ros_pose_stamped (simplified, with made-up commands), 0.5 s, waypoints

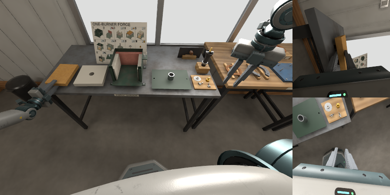R 404 -446 988, 0 0 -100, -67 -74 0, 29. L 792 500 767, 96 -25 -15, 14 -4 99, 28. Base. Camera 127 -14 1349, 59 -11 -80, -19 -98 0
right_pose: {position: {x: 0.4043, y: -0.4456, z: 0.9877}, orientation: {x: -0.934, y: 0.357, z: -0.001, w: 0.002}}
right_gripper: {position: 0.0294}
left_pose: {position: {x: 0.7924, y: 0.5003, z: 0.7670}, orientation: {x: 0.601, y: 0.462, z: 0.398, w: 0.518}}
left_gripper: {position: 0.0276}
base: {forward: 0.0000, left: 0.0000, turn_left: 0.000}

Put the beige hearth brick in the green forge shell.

right_pose: {position: {x: 0.4042, y: -0.4457, z: 0.9875}, orientation: {x: -0.934, y: 0.357, z: -0.001, w: 0.002}}
left_pose: {position: {x: 0.7586, y: 0.5088, z: 0.7736}, orientation: {x: 0.573, y: 0.440, z: 0.423, w: 0.547}}
left_gripper: {position: 0.0004}
base: {forward: -0.0002, left: 0.0000, turn_left: 0.000}
